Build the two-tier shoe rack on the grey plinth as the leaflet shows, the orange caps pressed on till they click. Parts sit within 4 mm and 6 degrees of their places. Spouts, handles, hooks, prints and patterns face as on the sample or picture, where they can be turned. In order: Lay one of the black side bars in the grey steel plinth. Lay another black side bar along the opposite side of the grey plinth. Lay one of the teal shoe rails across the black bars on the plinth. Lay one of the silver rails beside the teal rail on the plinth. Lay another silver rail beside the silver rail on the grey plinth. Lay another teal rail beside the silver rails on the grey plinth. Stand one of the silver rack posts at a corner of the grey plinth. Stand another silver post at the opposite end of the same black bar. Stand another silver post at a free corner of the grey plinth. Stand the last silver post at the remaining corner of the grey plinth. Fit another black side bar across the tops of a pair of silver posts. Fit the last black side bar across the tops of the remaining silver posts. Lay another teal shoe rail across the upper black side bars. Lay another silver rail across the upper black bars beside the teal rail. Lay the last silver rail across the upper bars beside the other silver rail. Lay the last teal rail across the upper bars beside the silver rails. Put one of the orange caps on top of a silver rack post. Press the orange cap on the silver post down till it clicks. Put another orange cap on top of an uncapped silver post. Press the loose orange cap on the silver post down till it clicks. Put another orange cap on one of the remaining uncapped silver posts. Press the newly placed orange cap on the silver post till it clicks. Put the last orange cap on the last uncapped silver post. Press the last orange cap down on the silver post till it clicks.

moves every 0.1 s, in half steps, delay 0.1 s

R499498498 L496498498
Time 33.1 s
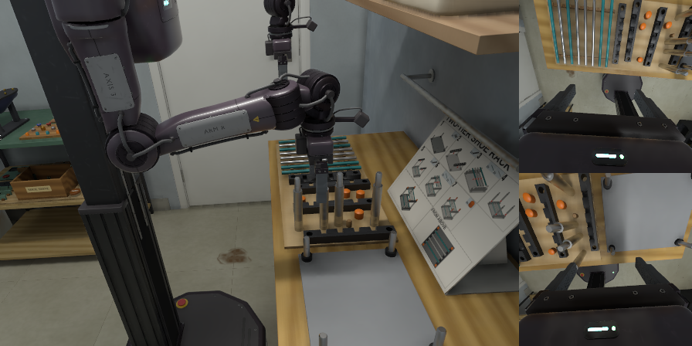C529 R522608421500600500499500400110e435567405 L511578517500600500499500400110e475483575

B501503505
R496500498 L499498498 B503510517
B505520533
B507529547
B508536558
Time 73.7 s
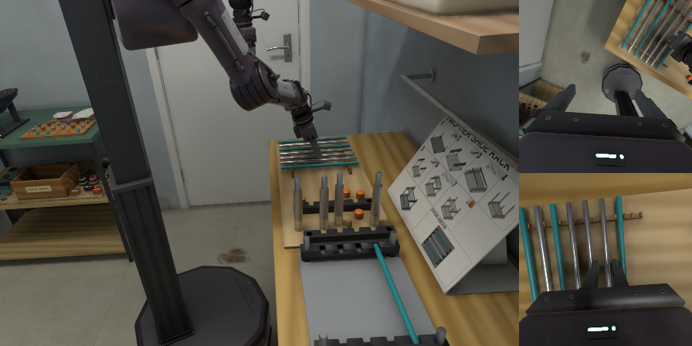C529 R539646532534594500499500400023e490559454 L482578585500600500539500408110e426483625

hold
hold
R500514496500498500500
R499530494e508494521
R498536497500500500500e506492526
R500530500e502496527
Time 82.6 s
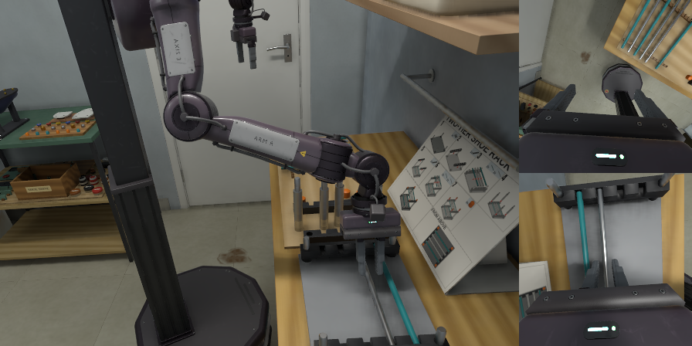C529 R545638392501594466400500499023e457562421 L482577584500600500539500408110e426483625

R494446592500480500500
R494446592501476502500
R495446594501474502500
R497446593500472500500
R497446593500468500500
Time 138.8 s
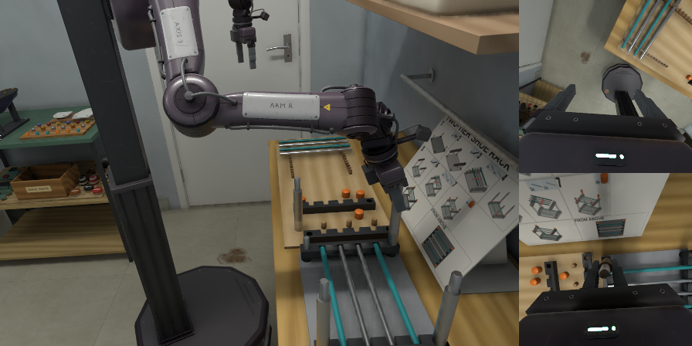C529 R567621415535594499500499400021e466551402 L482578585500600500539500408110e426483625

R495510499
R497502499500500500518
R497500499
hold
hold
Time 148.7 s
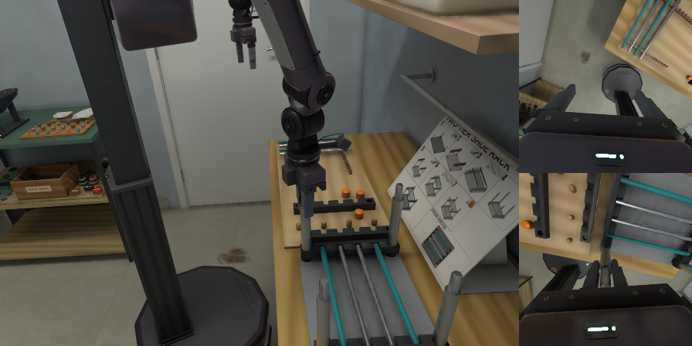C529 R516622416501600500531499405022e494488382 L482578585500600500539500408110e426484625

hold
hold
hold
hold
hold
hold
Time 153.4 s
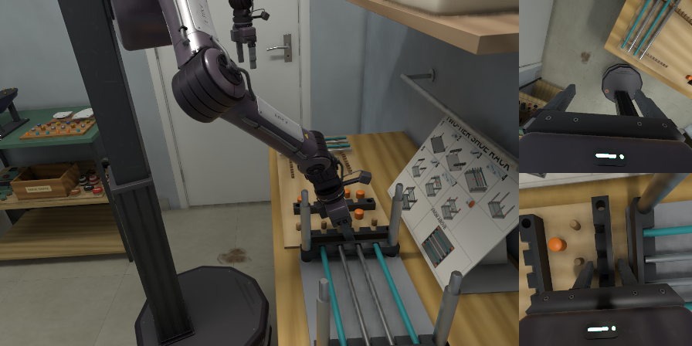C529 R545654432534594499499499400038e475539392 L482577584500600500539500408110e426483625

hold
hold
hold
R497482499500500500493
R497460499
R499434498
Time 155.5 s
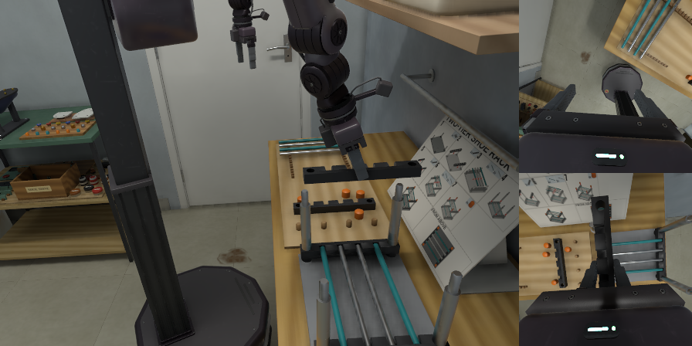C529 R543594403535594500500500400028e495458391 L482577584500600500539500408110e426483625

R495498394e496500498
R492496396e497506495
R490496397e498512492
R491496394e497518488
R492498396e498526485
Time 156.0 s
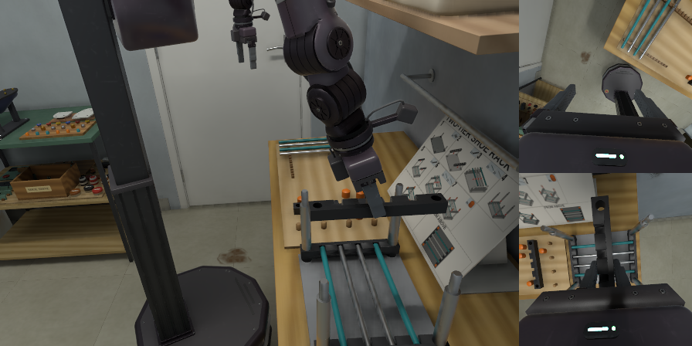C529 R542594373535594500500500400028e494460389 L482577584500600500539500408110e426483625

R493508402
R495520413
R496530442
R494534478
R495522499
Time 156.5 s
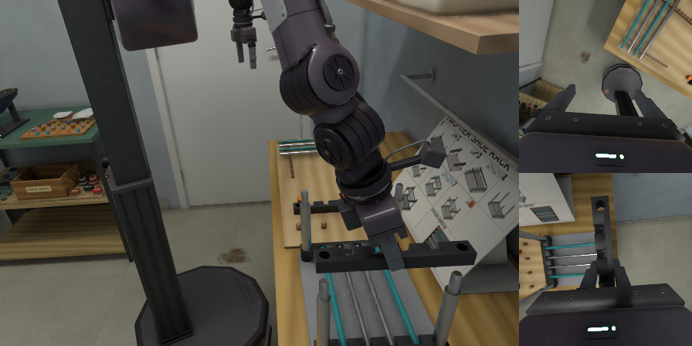C529 R541600351534594500500500400028e492471384 L482577584500600500539500408110e426483625

R498506504
hold
hold
R497502502
R498510504
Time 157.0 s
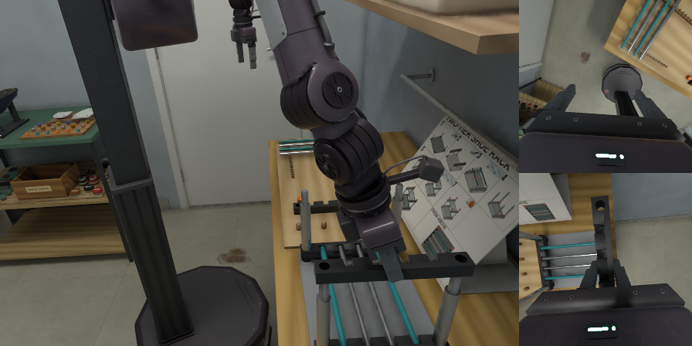C529 R541603351535594499500500400028e492473383 L482578584500600500539500408110e426483625

R499514503
R498514501
R497524502
R498532501
R498532501
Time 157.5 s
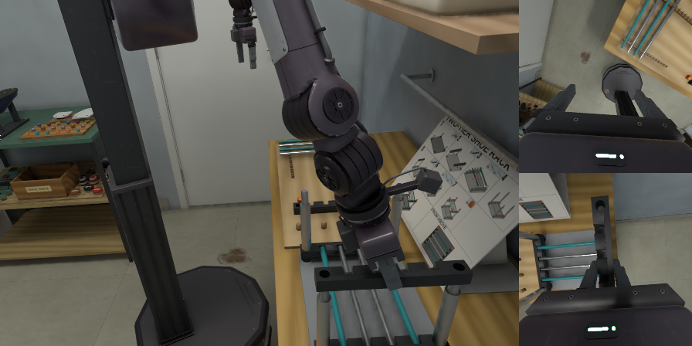C529 R541609351534594500500500400028e492479381 L482577584500600500539500408110e426483625

R498524501
R498510501
hold
hold
R497500502500498500516
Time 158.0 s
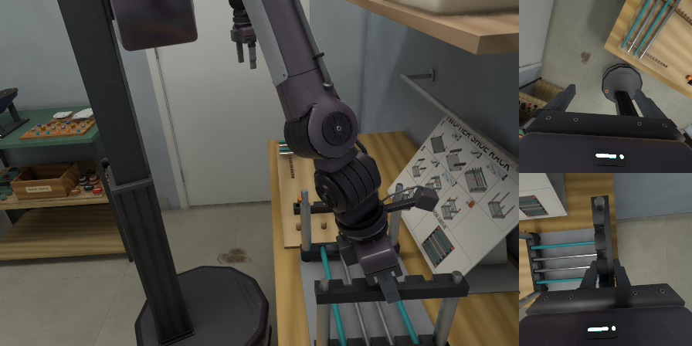C529 R541614351535594499500500400028e491482380 L482577584500600500539500408110e426483625

hold
R498500501500500500500
hold
hold
hold
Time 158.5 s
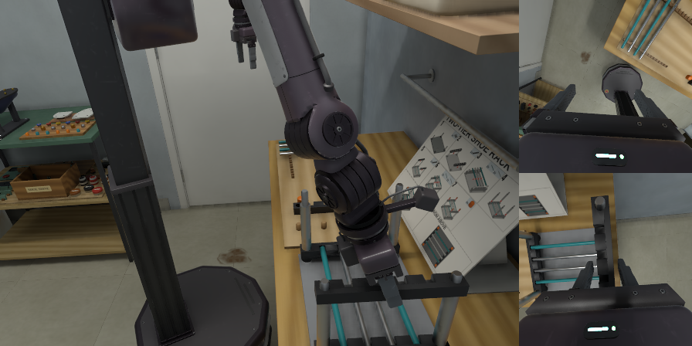C529 R542614351534594500500500400044e491483380 L482577584500600500539500408110e426483625

hold
hold
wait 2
R497496502
hold
hold
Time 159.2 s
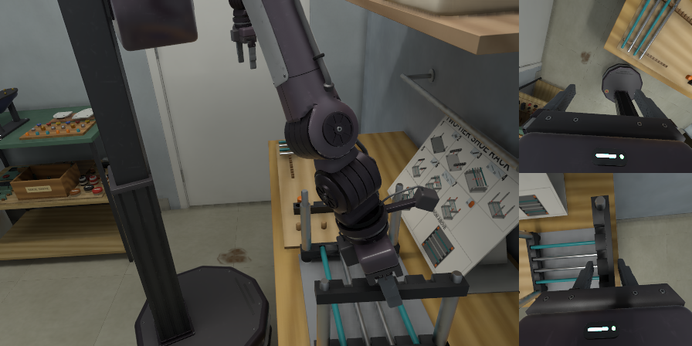C529 R541614351534594500500500400044e491482380 L482577584500600500539500408110e426483625

hold
R496480500
R491460501
R472444500498500501500
R453438503497500502500
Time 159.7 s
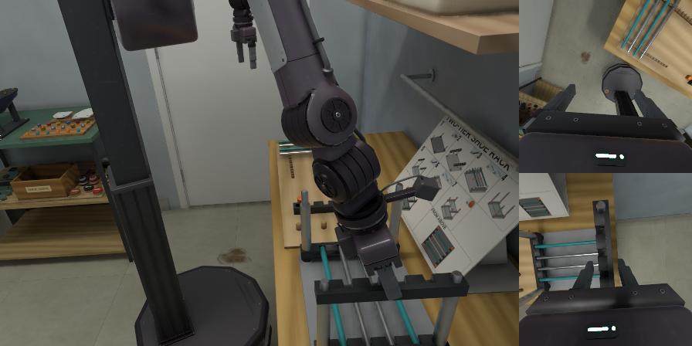C529 R539606351534594499500499400044e492475382 L482577584500600500539500408110e426483625

R453448503e511448522
R462468502
R478486499
R493496500500500500500
hold
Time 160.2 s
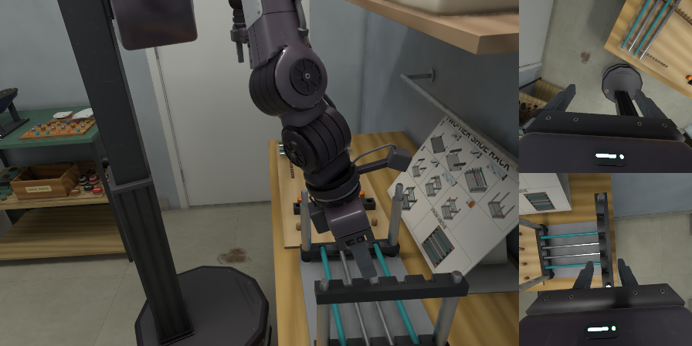C529 R531599351533594498500498400044e493466386 L482577584500600500539500408110e426483625

hold
B500501501
B504508511
B510520528
B514531544
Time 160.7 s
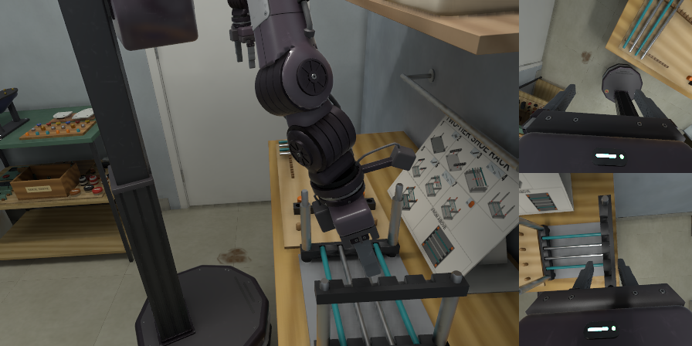C529 R537600358534594500504499400044e498466393 L478577589500600501542501409110e421483629

B516537552
B517536550
B514528539
B507515521
hold
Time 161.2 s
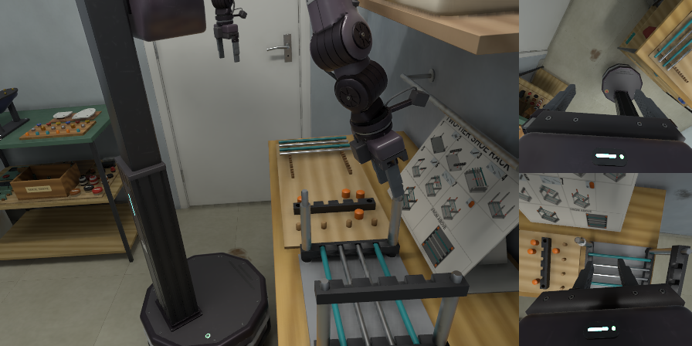C529 R556597402533594503520496402044e512466425 L462579621500600498556499417110e399483646

hold
hold
hold
hold
hold
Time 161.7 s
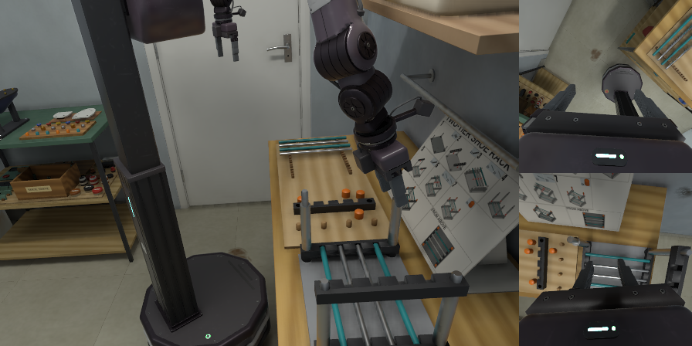C529 R556599396533594505519498402044e512466424 L463577615500600500556500417110e400483645

hold
hold
hold
R498504497
R497506511
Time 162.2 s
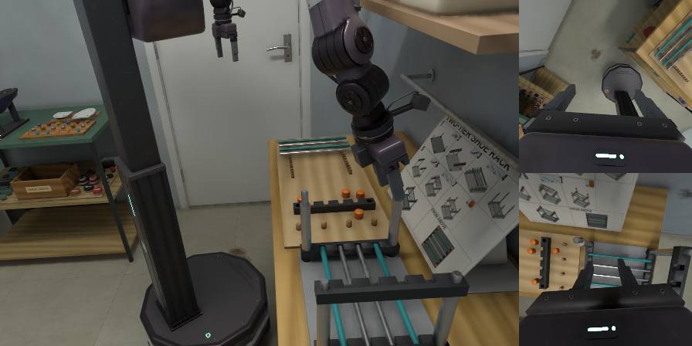C529 R556599397533594504519498402044e512466424 L462577616500600500556500417110e400483645

R494514529
R486528550499502503500
R482540564499504505500
R480550572499506510500 L496500500
R478556576498508513500
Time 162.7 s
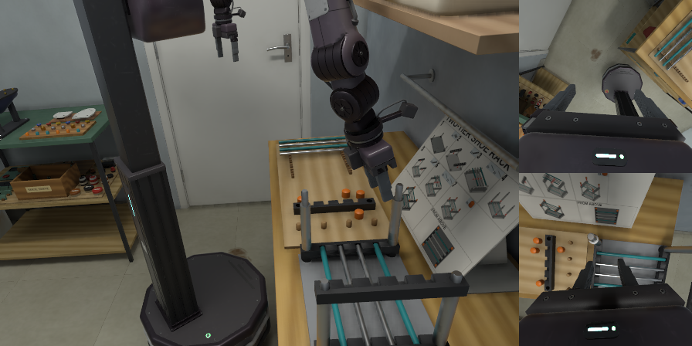C529 R553609412529596503517498401044e512470423 L462578617500600500556500417110e400483645

R478556576498508515500
R478554576499510517500
R479552578500510516500
R477552579500510516500
R477554579499510517500
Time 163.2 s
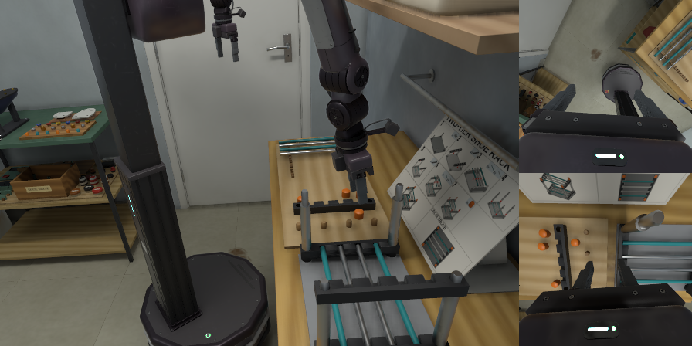C529 R547625433514599500508499400044e511486418 L462578616500600500556500417110e400483645

R479554578500510516500
R479554578501508513500
R478552576500506512500
R479550575501504509500
R483546569501504506500
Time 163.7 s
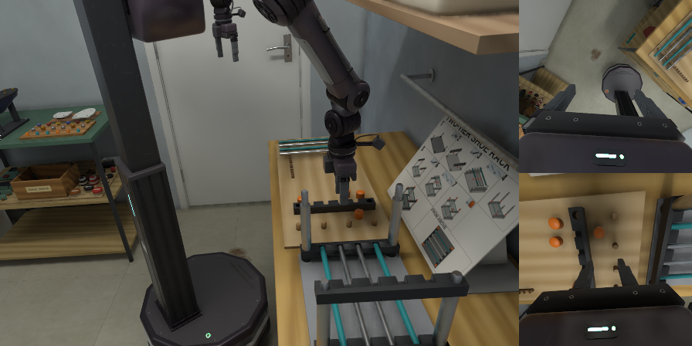C529 R542640455502600500501500400044e507514419 L462578616500600500556500417110e400483645

R486534550499502503500
R489522532
R493510516
R498502504
hold
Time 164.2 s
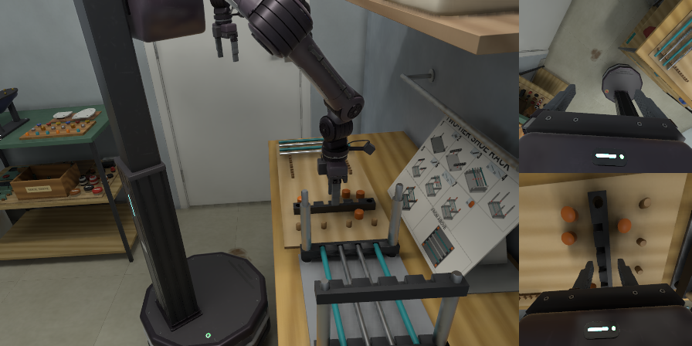C529 R540646463500600500500500400044e505523422 L462578617500600500556500417110e400483645

hold
hold
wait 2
R500500500
hold
hold
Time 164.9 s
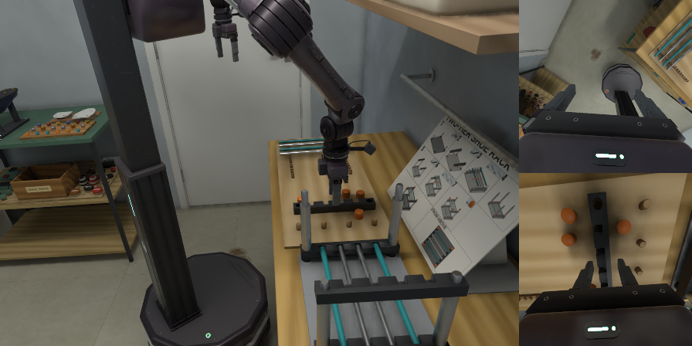C529 R541646463500600500500500400044e505523422 L462578617500600500556500417110e400483645

hold
R495506503
R495516508
R498526504
R500532500
R498528501
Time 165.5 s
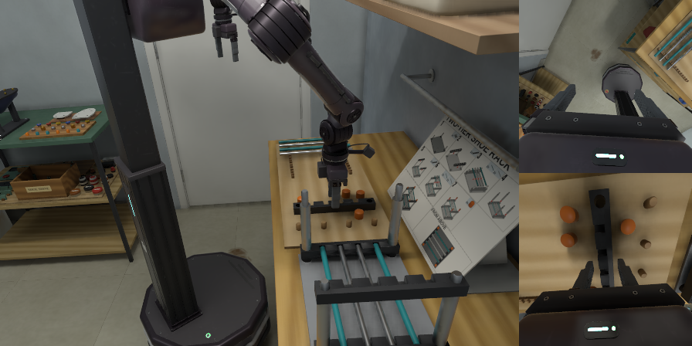C529 R540651463500600500500500400044e505528425 L462578617500600500556500417110e400483645

R497520499
R497510499
hold
hold
R497498499500500500477
hold
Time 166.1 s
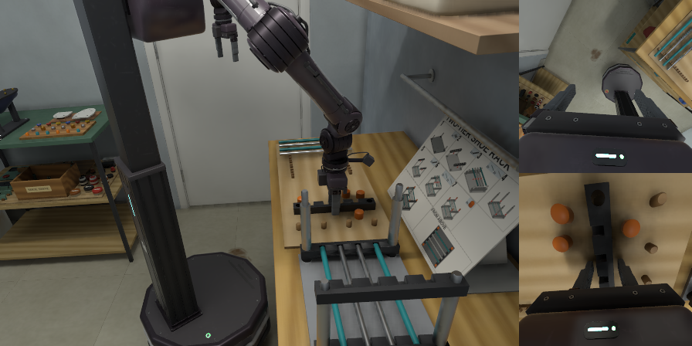C529 R540655463500600500500500400044e504530426 L462578617500600500556500417110e400483645

hold
hold
hold
hold
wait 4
R498480501
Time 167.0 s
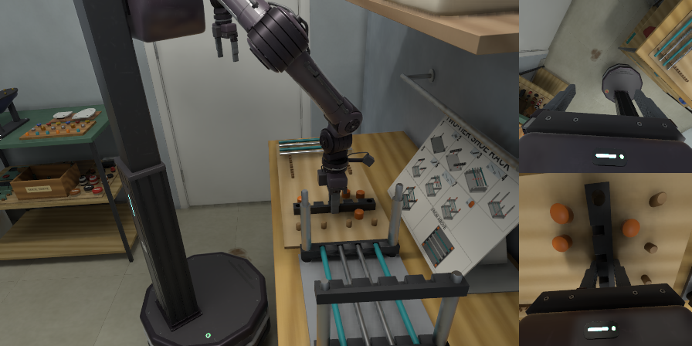C529 R540655463500600500500500400028e504530426 L462578617500600500556500417110e400483645

R499462498500498500500
R499454491500486500500
R501456486501474502500
R503460482501468502500
R501466483501464502500
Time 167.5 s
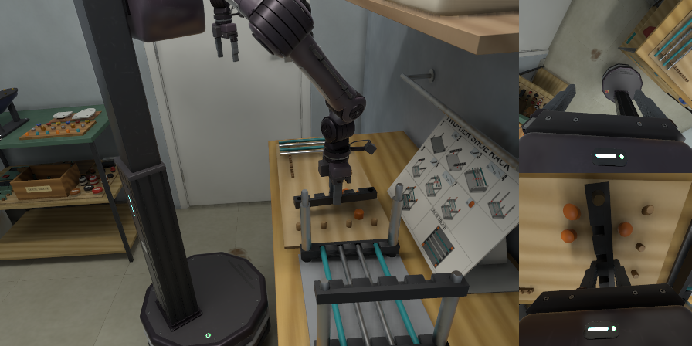C529 R541644461499600500517501401028e506521421 L462578616500600500556500417110e400483645

R500472481501464502500
R503474482501464502500
R502476480498464501500
R500476481498464501500
R500476481500464500500
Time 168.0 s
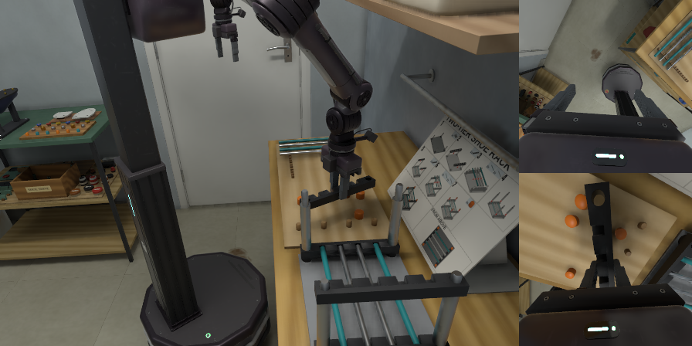C529 R542638456497600499550501414028e508513419 L462578616500600500556500417110e400483645

R499476479500464500500
R498478478498464501500
R500480477498464501500
R500480477498464501500
R497478476498464501500
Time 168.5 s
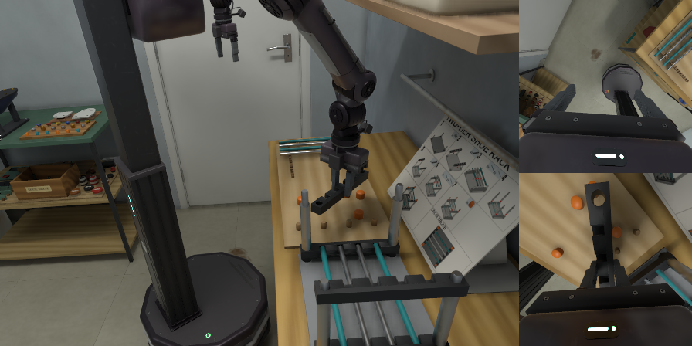C529 R543632449497600498577501437028e509505418 L462578616500600500556500417110e400483645

R497480476498466501500
R497480476498464501500
R497480476498464501500
R496480474498464501500
R496480474499464498500
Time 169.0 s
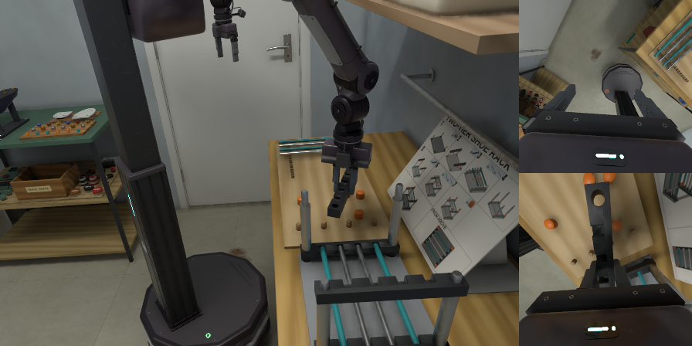C529 R543627442497600495594501467028e510498417 L462578616500600500556500417110e400483645

R498480473499464498500
R495480473498464501500
R495480473498464501500
R496480474499466498500
R496480474499466498500
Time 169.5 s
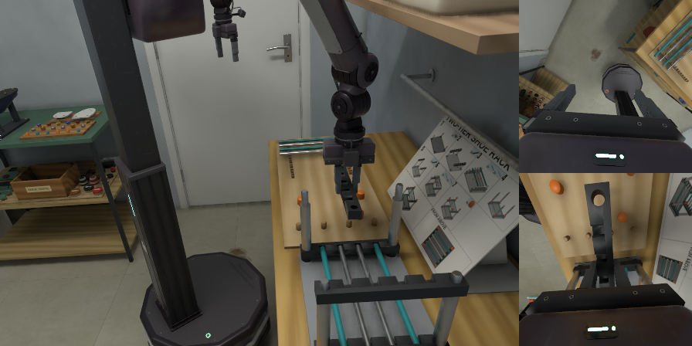C529 R543622435500600493600500502028e510489417 L462578616500600500556500417110e400483645

R494478474498464501500
R495478473500464500500
R494480474500464500500
R495480475500464500500
R495478475500464500500
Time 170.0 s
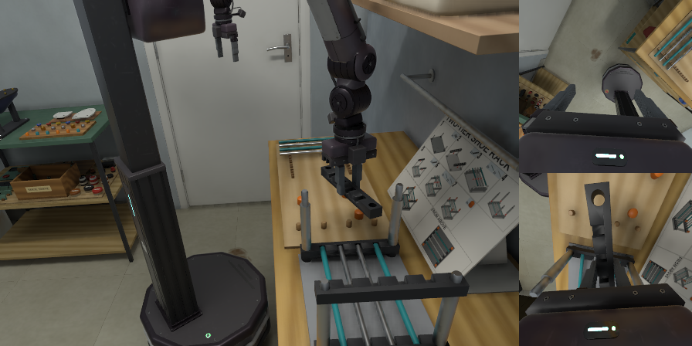C529 R542617427502600493593501537028e511480418 L462578616500600500556500417110e400483645

R495478475500464500500
R494478478500464500500
R494480478500464500500
R495480480500464500500
R496480481500464500500
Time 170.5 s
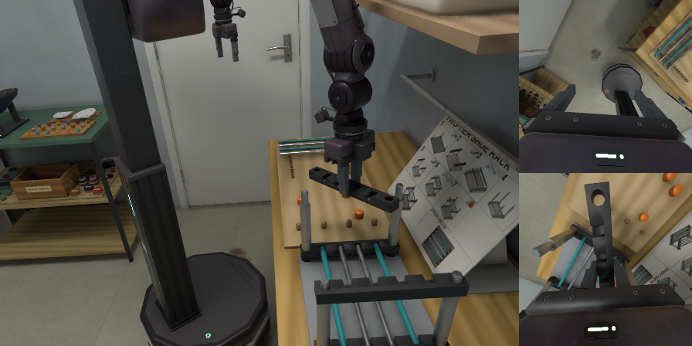C529 R541612421504600494574501567028e511472421 L462578616500600500556500417110e400483645

R497480483503464501500
R495480487503464501500
R496480489501464502500
R496482489501466502500
R497482490501466502500
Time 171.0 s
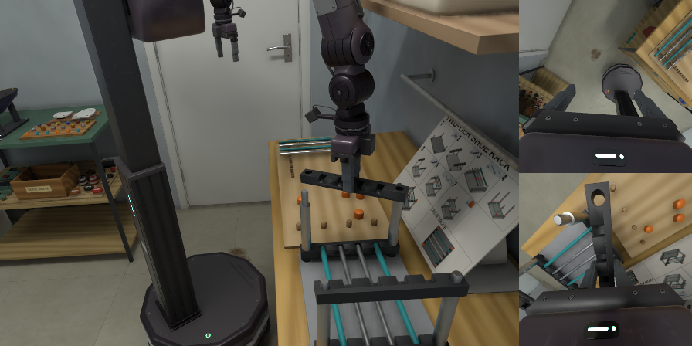C529 R541607417504600497547501588028e512466424 L462578616500600500556500417110e400483645

R498482492501464502500
R497484495502464503500
R497486495504464502500
R498486497502466503500
R498490497502468503500
